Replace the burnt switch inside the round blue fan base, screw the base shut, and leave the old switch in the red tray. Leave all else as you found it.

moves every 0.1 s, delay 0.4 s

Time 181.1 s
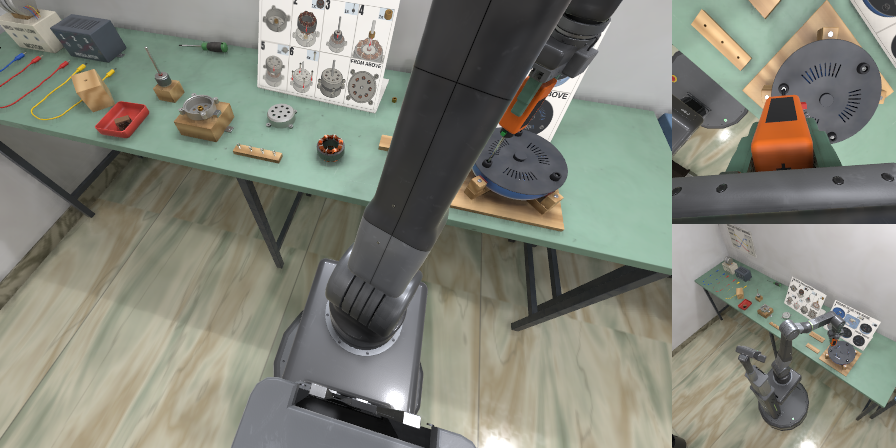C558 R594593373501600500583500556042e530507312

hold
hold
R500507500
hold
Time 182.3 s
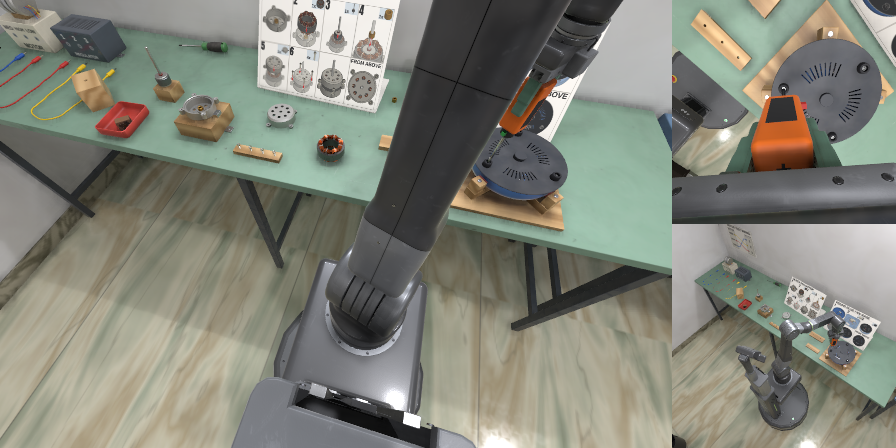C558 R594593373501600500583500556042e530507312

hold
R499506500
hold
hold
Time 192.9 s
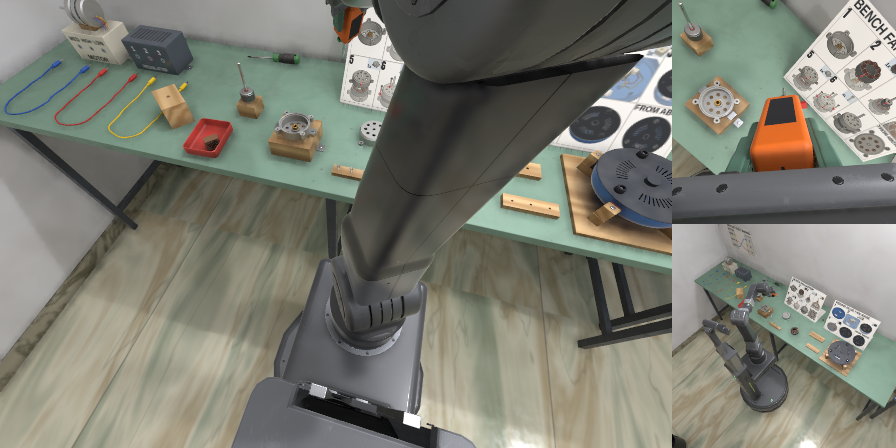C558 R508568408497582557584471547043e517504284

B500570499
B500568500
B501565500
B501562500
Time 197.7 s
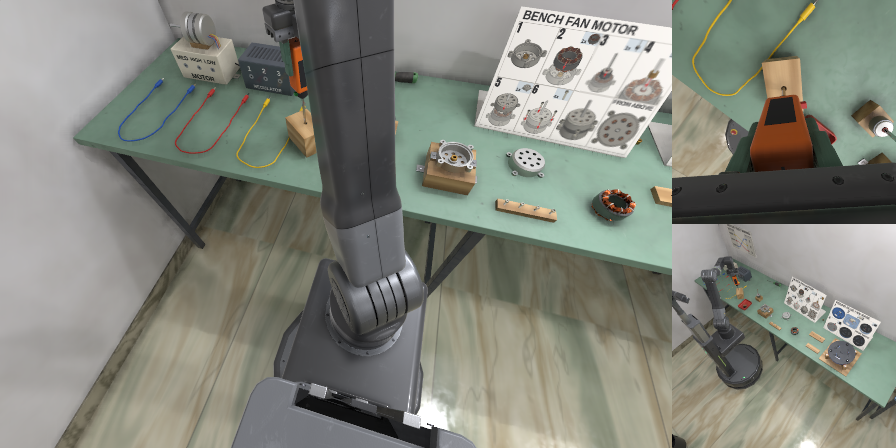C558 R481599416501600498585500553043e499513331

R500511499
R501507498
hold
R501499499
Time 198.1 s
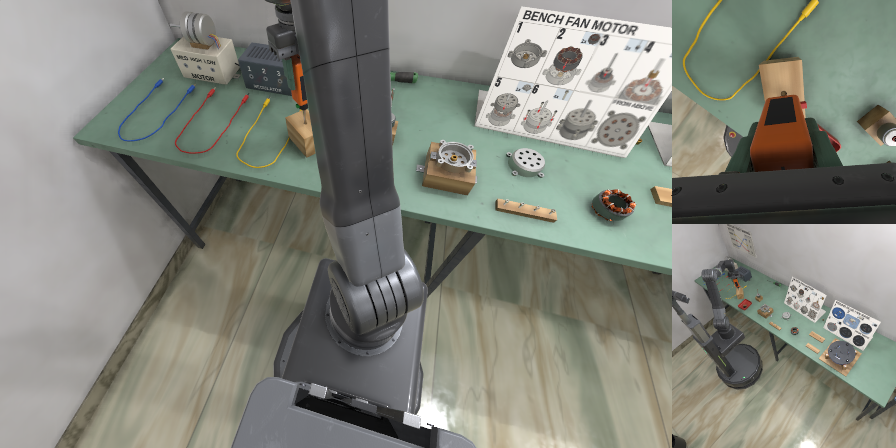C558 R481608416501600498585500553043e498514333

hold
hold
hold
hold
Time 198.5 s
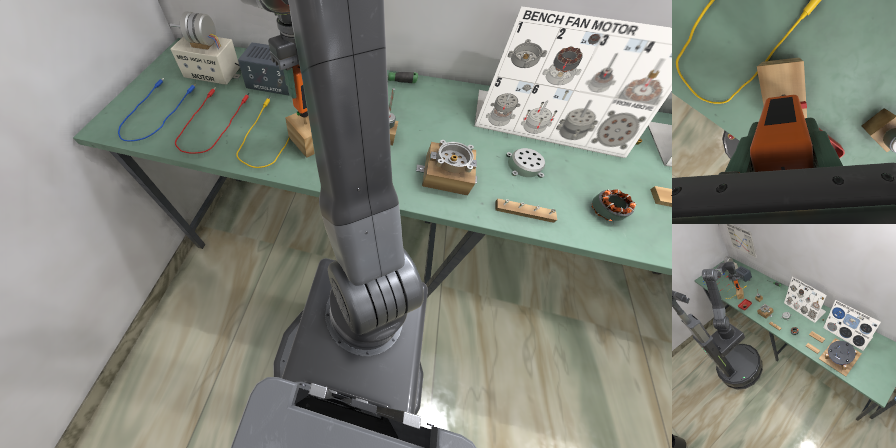C558 R481613416501600498585500553043e497515335

R501498498
hold
hold
R501498498
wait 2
R501499498499500500532
hold
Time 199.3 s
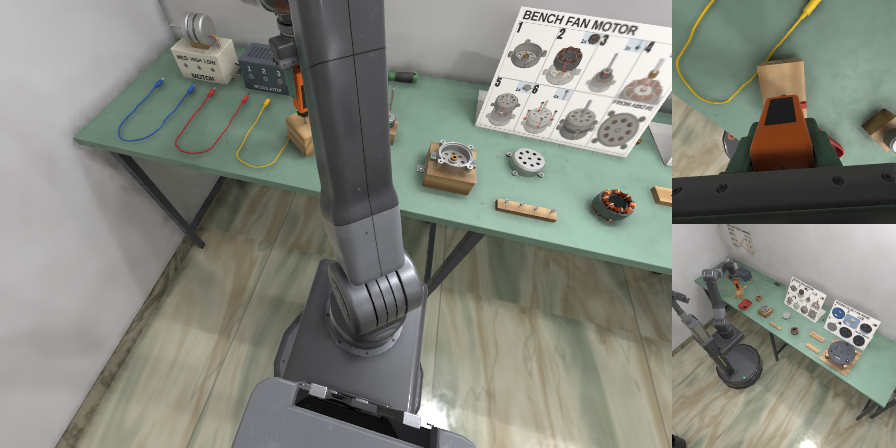C558 R482612416501600498585500553043e497515335

hold
hold
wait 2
R500493499
R500482499
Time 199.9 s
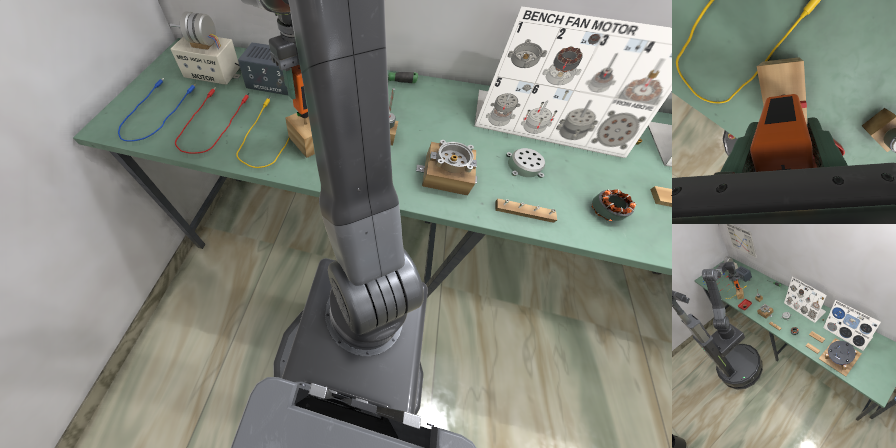C558 R482612416501600498585500553059e497515335

R501471499
R501463499
R502460497501500500500
R503459493504500501500
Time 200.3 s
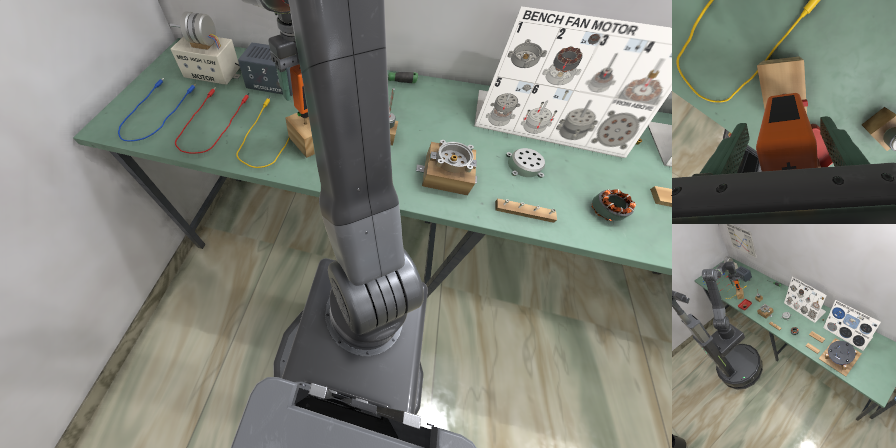C558 R481611416501600497585501553075e497515334

R504464487508500502500
R506473479512499504500
R508480474515498505500
R509483472517498505500
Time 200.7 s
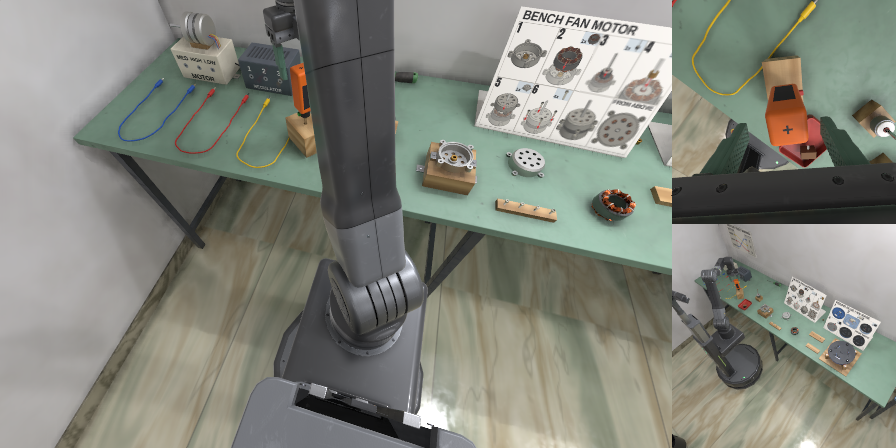C558 R482597416501600498585500553075e499512329

R508484473517499504500
R508484473516499504500
R507485475515499504500
R506487479512499504500
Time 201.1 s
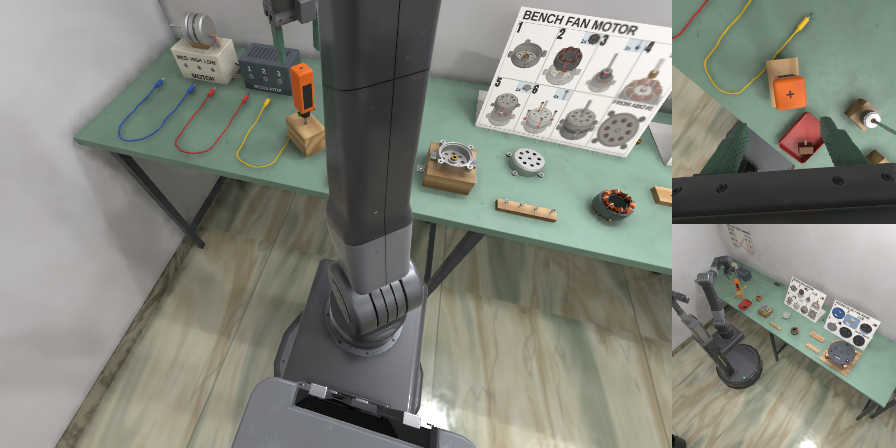C558 R484585408496599515584496553075e506506311

R504492487508499502500
R502497495504499501500
hold
hold
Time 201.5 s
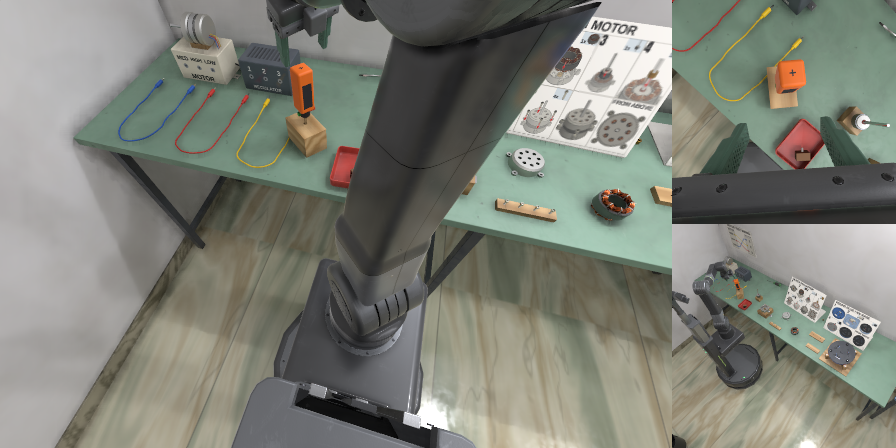C558 R487577396489591541584486553075e519504284

hold
hold
hold
R500500501
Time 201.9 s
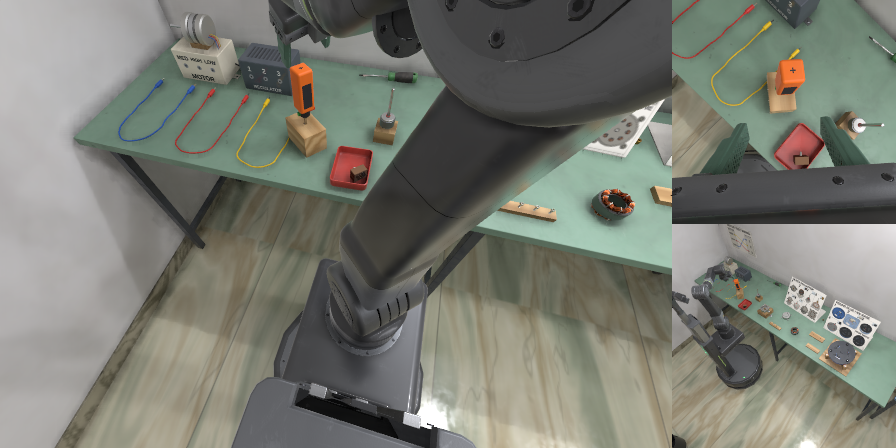C558 R487576394487588545584485553075e520504281

hold
hold
hold
hold
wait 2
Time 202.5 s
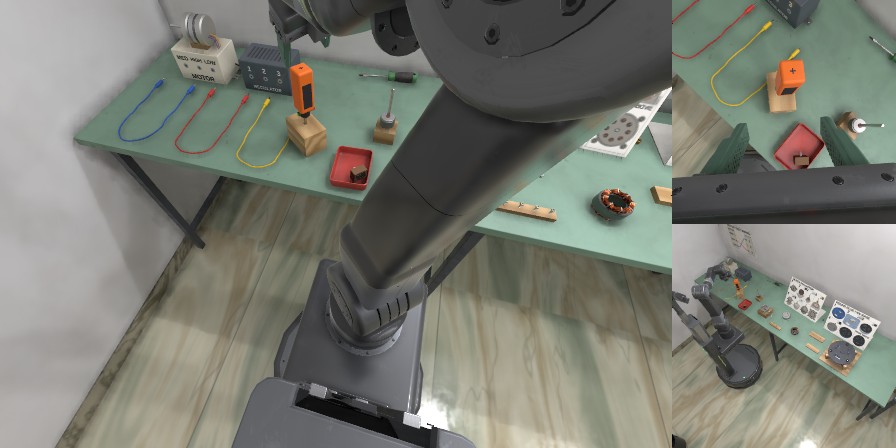C558 R487576394488588545584485553075e520504281

hold
hold
hold
hold
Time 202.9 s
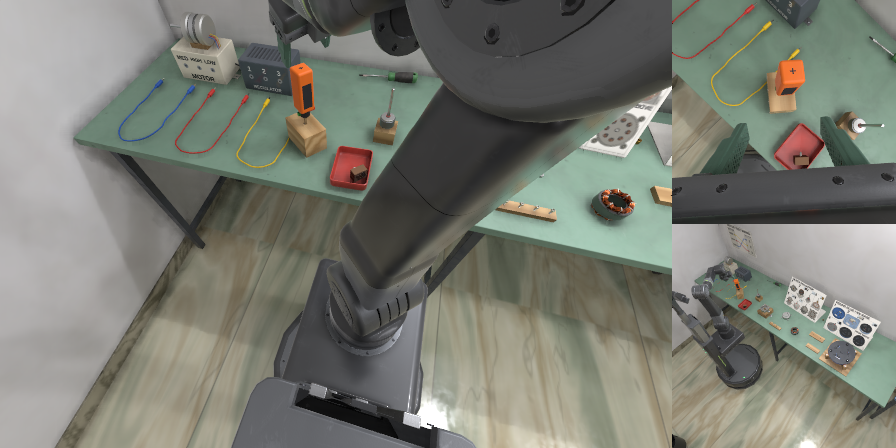C558 R487576394488588545584485553075e520504281

hold
hold
hold
hold
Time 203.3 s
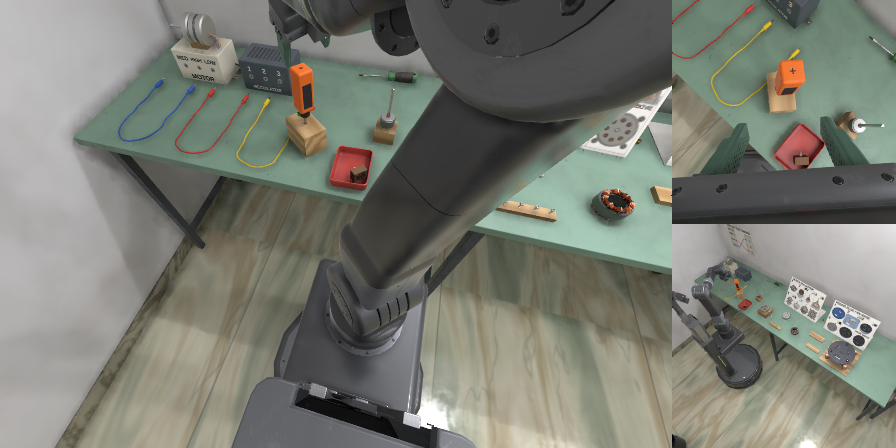C558 R487576394488588545584485553075e520504281

done
